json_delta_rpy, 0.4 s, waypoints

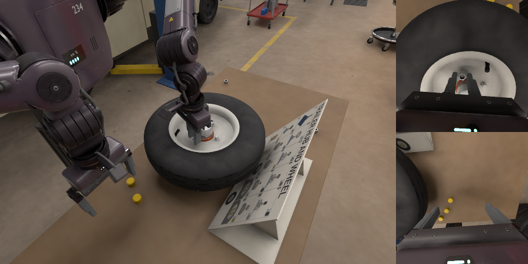R 338 -261 221, -1 1 -100, -25 -97 -1, 110. L 443 -1 166, 0 0 -100, -80 59 0, 23. Base. Camera 624 -442 664, -25 66 -71, 95 32 -4

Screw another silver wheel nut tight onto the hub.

{"right": {"position": {"x": 0.2, "y": -0.1, "z": -0.1}, "rotation": {"roll": -0.1, "pitch": 0.0, "yaw": 0.0}}, "left": {"position": {"x": 0.2, "y": 0.3, "z": -0.4}, "rotation": {"roll": -0.1, "pitch": -0.1, "yaw": 55.3}}}
